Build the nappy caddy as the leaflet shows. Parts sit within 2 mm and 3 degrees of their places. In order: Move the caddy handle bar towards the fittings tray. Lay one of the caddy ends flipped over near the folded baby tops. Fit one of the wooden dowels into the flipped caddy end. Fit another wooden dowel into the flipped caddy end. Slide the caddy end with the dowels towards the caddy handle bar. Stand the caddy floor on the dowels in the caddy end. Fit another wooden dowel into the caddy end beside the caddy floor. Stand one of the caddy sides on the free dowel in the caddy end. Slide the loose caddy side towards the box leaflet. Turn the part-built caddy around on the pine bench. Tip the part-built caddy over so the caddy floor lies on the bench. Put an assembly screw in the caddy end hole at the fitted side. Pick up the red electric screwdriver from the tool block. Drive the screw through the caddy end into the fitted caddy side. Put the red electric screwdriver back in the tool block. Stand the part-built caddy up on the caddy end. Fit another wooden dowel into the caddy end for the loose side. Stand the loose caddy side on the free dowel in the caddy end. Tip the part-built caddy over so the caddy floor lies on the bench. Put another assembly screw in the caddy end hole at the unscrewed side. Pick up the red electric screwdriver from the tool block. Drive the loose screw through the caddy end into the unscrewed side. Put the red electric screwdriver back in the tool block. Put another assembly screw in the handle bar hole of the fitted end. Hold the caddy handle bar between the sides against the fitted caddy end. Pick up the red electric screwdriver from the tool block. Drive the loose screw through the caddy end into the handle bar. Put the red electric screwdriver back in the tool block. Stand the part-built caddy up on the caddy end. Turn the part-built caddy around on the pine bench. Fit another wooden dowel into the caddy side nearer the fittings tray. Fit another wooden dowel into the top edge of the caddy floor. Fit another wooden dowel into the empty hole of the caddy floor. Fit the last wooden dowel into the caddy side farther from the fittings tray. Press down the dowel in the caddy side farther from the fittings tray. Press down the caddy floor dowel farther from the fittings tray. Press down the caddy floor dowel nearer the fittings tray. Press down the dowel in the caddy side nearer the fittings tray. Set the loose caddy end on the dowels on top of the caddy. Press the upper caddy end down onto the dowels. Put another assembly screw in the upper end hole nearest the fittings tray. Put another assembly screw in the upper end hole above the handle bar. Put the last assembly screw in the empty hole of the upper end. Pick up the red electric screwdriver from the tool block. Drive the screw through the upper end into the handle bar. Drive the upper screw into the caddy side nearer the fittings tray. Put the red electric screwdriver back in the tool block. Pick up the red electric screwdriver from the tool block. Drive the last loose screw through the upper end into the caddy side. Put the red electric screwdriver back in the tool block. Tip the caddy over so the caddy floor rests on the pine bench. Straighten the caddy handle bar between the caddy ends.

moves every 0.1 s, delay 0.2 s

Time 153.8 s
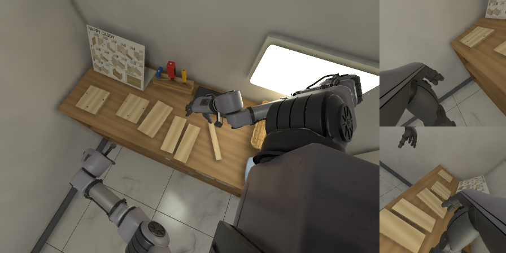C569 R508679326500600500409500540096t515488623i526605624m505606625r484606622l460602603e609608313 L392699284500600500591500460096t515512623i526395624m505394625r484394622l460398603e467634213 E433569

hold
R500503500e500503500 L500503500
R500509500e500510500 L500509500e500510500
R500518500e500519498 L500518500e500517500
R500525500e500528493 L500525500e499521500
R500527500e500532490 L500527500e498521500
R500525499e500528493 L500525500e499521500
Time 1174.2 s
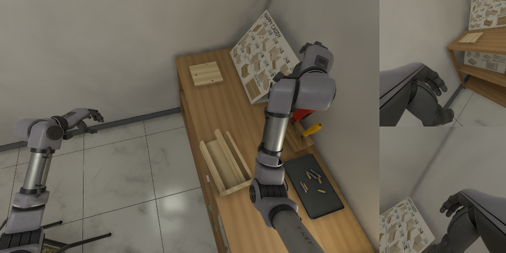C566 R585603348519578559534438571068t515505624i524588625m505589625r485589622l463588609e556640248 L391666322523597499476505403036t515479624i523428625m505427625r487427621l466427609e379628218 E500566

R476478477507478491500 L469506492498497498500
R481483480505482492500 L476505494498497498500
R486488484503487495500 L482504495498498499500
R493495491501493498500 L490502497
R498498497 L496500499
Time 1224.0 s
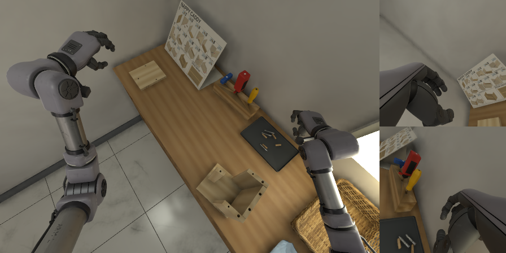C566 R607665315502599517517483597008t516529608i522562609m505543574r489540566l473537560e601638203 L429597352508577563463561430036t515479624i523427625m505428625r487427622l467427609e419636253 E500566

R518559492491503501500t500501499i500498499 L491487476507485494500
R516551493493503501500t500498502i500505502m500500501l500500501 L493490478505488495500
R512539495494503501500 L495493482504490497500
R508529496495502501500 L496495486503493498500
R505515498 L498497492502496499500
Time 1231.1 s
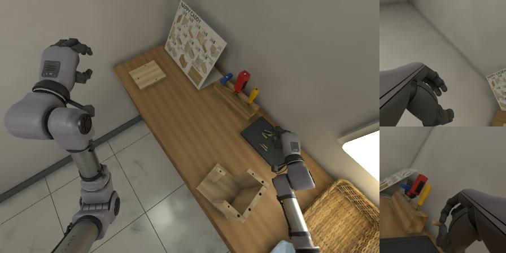C566 R591675315488573568510433574000t515537608i521554610m505545564r488542557l472539552e584646186 L424590338497567574490573433036t515479624i523427625m505428625r487427622l467427609e427643243 E500566

R467473497512484499500
R460467495514480498500
R456464492515477496500
R454464490516474495500
R456465488516473493500
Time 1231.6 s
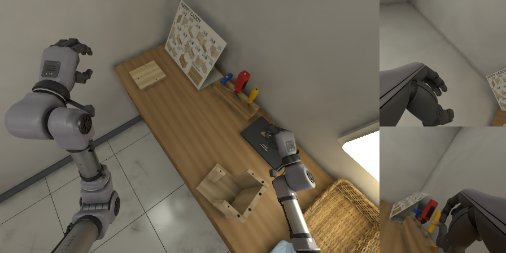C566 R574662313470558576490419558000t515537608i521554610m505545564r488542557l472539552e584646186 L424590338497567574490573433036t515479624i523427625m505428625r487427622l467427609e427643243 E500566

R459467486515474492500
R462469484515474490500
R466473483515475489500
R471475483515476488500
R474477483516476486500
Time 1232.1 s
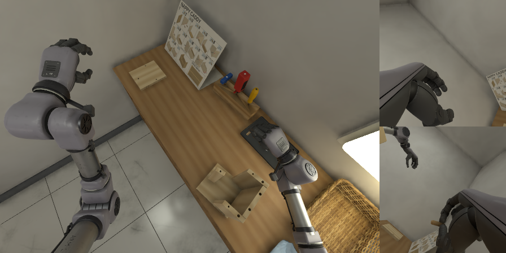C566 R552645307445545570458413524000t515537608i521554610m505545564r488542557l472539552e587645192 L424590338497567574490573433036t515479624i523427625m505428625r487427622l467427609e427643243 E500566

R480479484516477485500
R484481486516478485500
R489482487516479484500
R492483488517479483500
R497483489517480482500
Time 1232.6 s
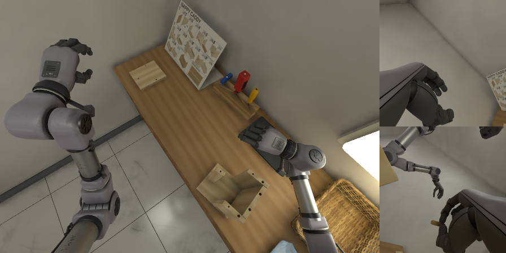C566 R539634298431544558436426480000t515537608i521554610m505545564r488542557l472539552e592644203 L424590338497567574490573433036t515479624i523427625m505428625r487427622l467427609e427643243 E500566

R500484492518481483500
R504485494517484484500
R505486496515486485500
R506490498511489489500
R505493499508492492500
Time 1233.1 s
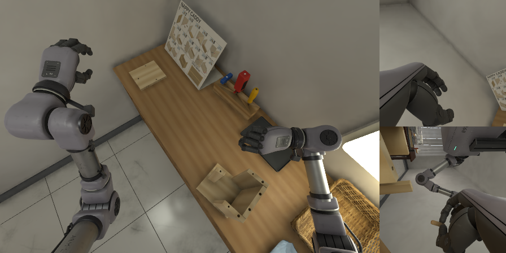C566 R539626293429550549430460440000t515537608i521554610m505545564r488542557l472539552e597639216 L424590338497567574490573433036t515479624i523427625m505428625r487427622l467427609e427643243 E500566

R503496500504496496500
hold
R500500500500500500500
hold
B498500499
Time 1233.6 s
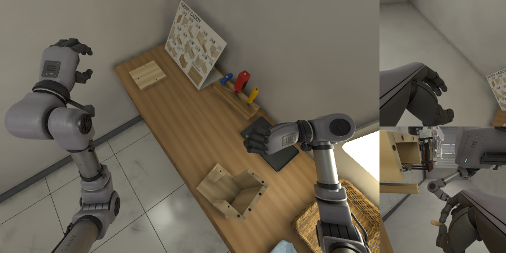C566 R541624292429553548433473431000t515537608i521554610m505545564r488542557l472539552e598637220 L424590338497567574490573433036t515479624i523427625m505428625r487427622l467427609e427643243 E500566

Rt501503499i500495497 B490498493
B476496483
B460494472
B451493466
B450492466
B458493471
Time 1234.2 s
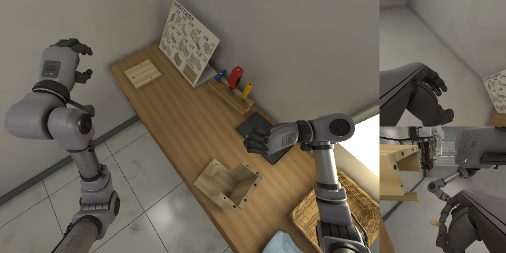C566 R541624292429553547433473431000t515537608i521554610m505545564r488542557l472539552e599637216 L424590339497567574490573433036t515479624i523427625m505428625r487427622l467427609e428643241 E500566

B474496482
L499499502
hold
hold
hold
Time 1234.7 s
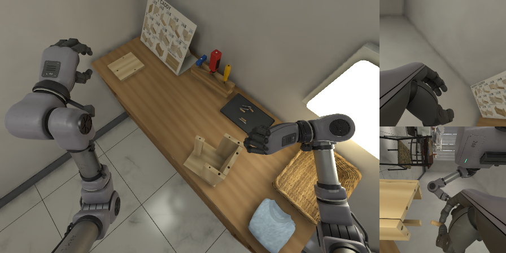C566 R541624292429552548433473431000t516537608i521554610m505545564r488542557l472539552e598637220 L424590338497567574490573433036t515479624i523427625m505428625r487427622l467427609e427643243 E500566

hold
hold
hold
hold
hold
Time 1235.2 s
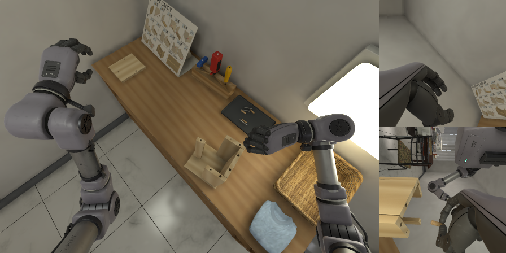C566 R540624292429553548433473431000t516537608i521554610m505545564r488542557l472539552e598637220 L424590338497567574490573433036t515479624i523427625m505428625r487427622l467427609e427643243 E500566

R500499499
hold
hold
hold
hold
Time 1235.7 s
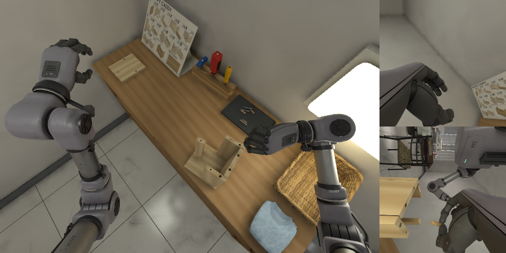C566 R541624292429553548433473431000t516537608i521554609m505545564r488542557l472539552e598637220 L424590338497567574490573433036t515479624i523427625m505428625r487427622l467427609e427643243 E500566

hold
hold
R500500501
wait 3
R500503500503500504500
R500505500506499508500
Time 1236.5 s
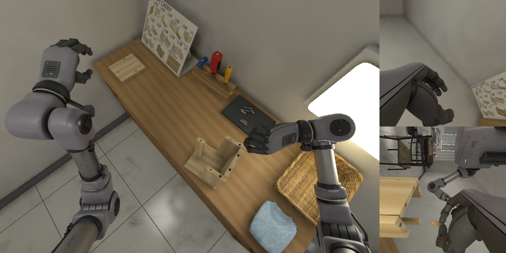C566 R541624292429553548433473431000t516537608i521554609m505545564r488542557l472539552e598637220 L424590338497567574490573433036t515479624i523427625m505428625r487427622l467427609e427643243 E500566

R500509500509500512500
R499509500510500514500
R499511500511500516500
R499511500511500516500
R499513501510500514500
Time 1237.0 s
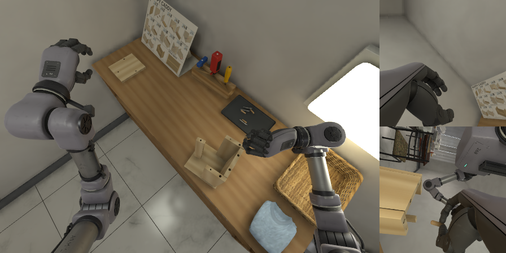C566 R540627293421529553440471426000t516537608i521554609m505545564r488542557l472539552e595641213 L424590338497567574490573433036t515479624i523427625m505428625r487427622l467427609e427643243 E500566

R500515500508500511500
R501518500506499507500
R501519500
R500512500
hold
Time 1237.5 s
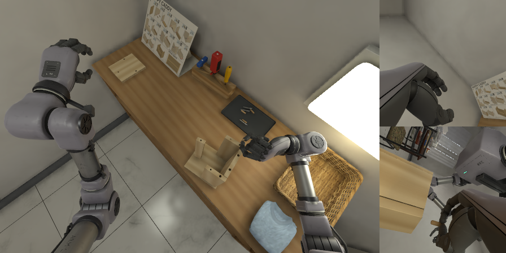C566 R540634293417508555445471422000t516537608i521554609m505545564r488542557l472539552e588645211 L424590338497567574490573433036t515479624i523427625m505428625r487427622l467427609e427643243 E500566

hold
R501500500
R500501500
R501504500
R501507500501501499500
R501508500
R500505500
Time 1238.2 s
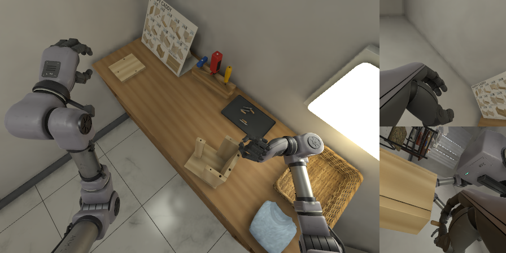C566 R540636293417509555445471422000t516537608i521554609m505545564r488542557l472539552e588645210 L424590338497567574490573433036t515479624i523427625m505428625r487427622l467427609e427643243 E500566

R499503501
hold
R498500501
R498500500
R498500500
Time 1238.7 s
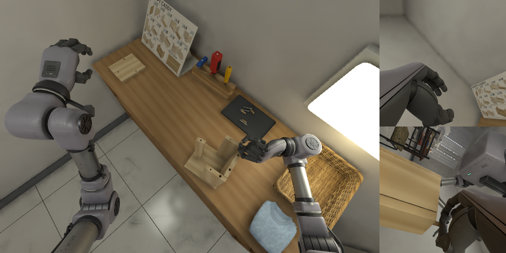C566 R540638293418509556444472422000t516537608i521554610m505545564r488542557l472539552e587645210 L424590338497567574490573433036t515479624i523427625m505428625r487427622l467427609e427643243 E500566

R499501500
hold
R501501500
hold
hold
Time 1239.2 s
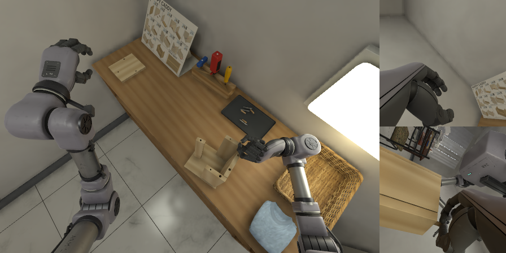C566 R540638293418509556444472422000t515537608i521554610m505545564r488542557l472539552e587645210 L424590338497567574490573433036t515479624i523427625m505428625r487427622l467427609e427643243 E500566

hold
hold
hold
R500501500
R500502499
R501503499
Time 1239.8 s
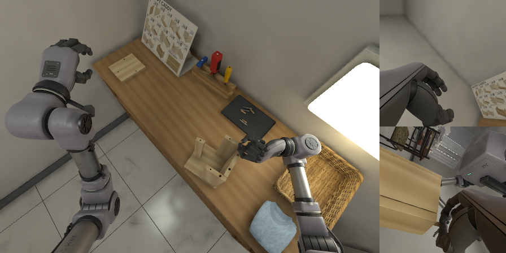C566 R540638293418509556444472422000t515537608i521554609m505545564r488542557l472539552e587645210 L424590338497567574490573433036t515479624i523427625m505428625r487427622l467427609e427643243 E500566

R501503499
hold
hold
hold
R500500500
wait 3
Rt501502500i500497498
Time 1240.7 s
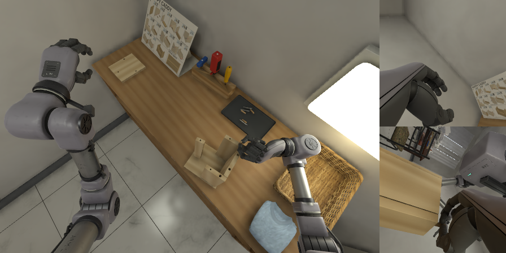C566 R540639293418509556444472422000t514537608i521554610m505545564r488542557l472539552e587645210 L424590338497567574490573433036t515479624i523427625m505428625r487427622l467427609e427643243 E500566

Rt500501500i500499500
Rt500499500i500501500
hold
Rt500498500i500502500
Rt500498500i500502500
Rt500495500i500504500
Rt501494500i501507500m500499504r500499504l500499503
Rt501496500m500500506r500498506l500499505
Rm500500506r500498507
Rm500500506r500499505l500499505
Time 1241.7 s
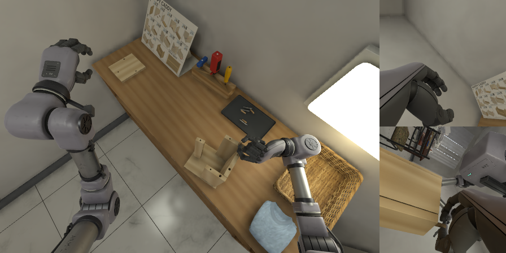C566 R540639293418509556444472422007t515531608i522561610m505544568r488541560l473538554e587645210 L424590338497567574490573433036t515479624i523427625m505428625r487427622l467427609e427643243 E500566

hold
Rr500500502
hold
Rm500500501
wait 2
R508497495
R516492490500499501500
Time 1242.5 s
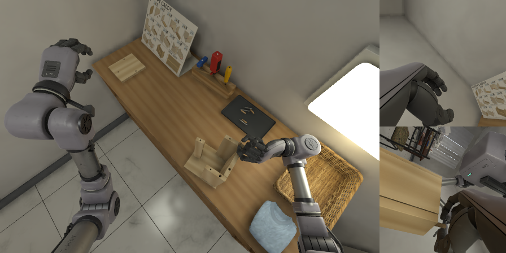C566 R540639293418509556444472422008t515530608i522562610m505544574r489540566l473537559e587645210 L424590338497567574490573433036t515479624i523427625m505428625r487427622l467427609e427643243 E500566

R519481488
R516471490
R512467492
R509470494
R506476496
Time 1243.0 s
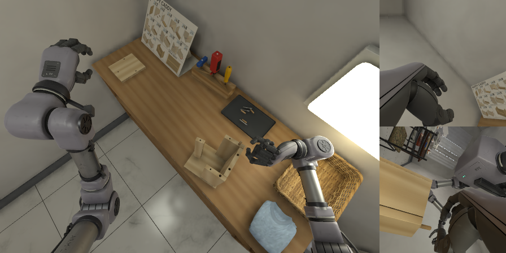C566 R547630288417508555445472422008t515530608i522562610m505544574r489540566l473537559e598640206 L424590338497567574490573433036t515479624i523427625m505428625r487427622l467427609e427643243 E500566

R504483497
R502491499
hold
R500500500
hold
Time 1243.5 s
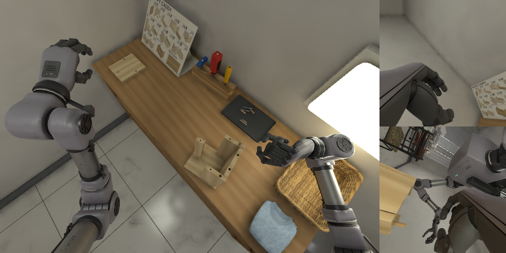C566 R550621286417509555445472422008t515530608i522562610m505544574r489540566l473537559e603636205 L424590338497567574490573433036t515479624i523427625m505428625r487427622l467427609e427643243 E500566

B500500501
B504500508
B510501521
B517502537
B524504552
B529505563
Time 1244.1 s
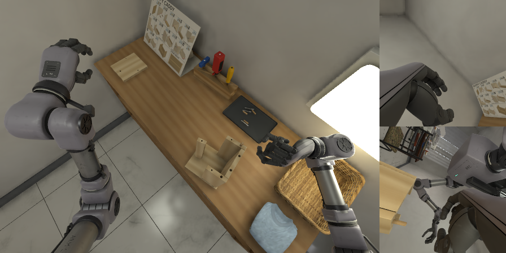C566 R550621286417508555445471422008t515530608i522562610m505544574r489540566l473537559e603636208 L424591338497567574490573433036t515479624i523427625m505428625r487427622l467427609e426643243 E500566

B532505571
B534505577
B534505576
B534506574
B530505565
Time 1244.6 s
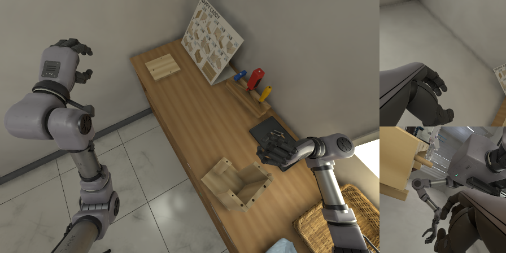C566 R550621286417508555445472421008t515530608i522562610m505544574r489540566l473537559e603636210 L424590338497567574490573433036t515479624i523427625m505428625r487427622l467427609e425643243 E500566

B525504556
B518503542
B512502528
B506501513
hold
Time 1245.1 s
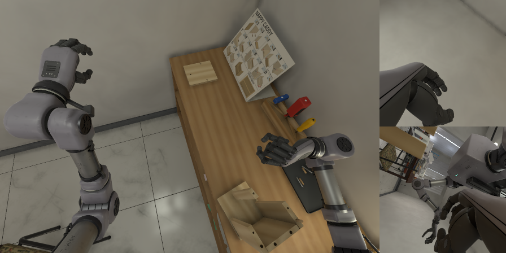C566 R549621287417508555445472421008t515530608i522562610m505544574r489540566l473537559e603636206 L424590338497567574490574433036t515479624i523427625m505428625r487427622l467427609e426643243 E500566

hold
hold
hold
hold
hold
